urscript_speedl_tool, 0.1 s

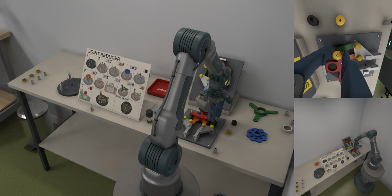R 269 1001 1186, -7 100 -6, -77 -10 -63, 32. Base. Camera 1911, -3 59 81, 100 5 0

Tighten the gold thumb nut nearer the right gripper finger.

speedl(in_tool([0.032, -0.001, -0.004, 0.03, 0.14, -2.07]), a=5)
rq_move(165)
set_base([0.000, 0.000, 0.00])
